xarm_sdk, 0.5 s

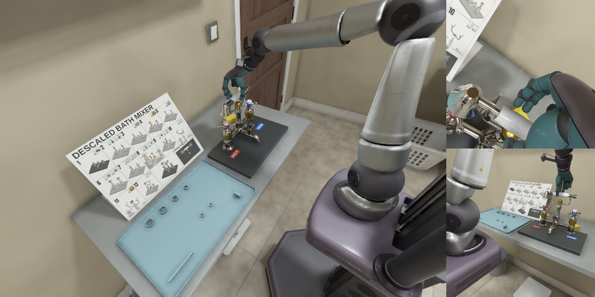R 587 -95 1063, -5 3 -100, 100 7 -5, 42, tips 14 18 124, 24 75 125, 6 76 125, -10 40 66, -21 39 59. Base. Camera 121 470 1504, 50 -50 -71, -76 -65 -9
arm.set_servo_cartesian([587.1, -94.9, 1062.9, -177.4, -1.8, 94.2])
arm.set_gripper_position(372)
arm.move_thumb(14.5, 18.1, 124.3)
arm.move_index(23.6, 74.7, 125.0)
arm.move_middle(6.2, 75.6, 125.0)
arm.move_ring(-10.0, 40.2, 65.8)
arm.move_little(-21.3, 39.2, 59.3)
base.move(0.0, 0.0, 0.0)

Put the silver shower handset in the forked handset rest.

arm.set_servo_cartesian([575.2, -111.8, 1117.1, -177.4, -1.8, 94.2])
arm.set_gripper_position(377)
arm.move_thumb(14.6, 18.2, 124.3)
arm.move_index(23.5, 74.8, 125.0)
arm.move_middle(6.1, 75.9, 125.1)
arm.move_ring(-10.0, 40.3, 65.4)
arm.move_little(-20.9, 39.3, 59.7)
base.move(-0.1, 0.0, 0.0)
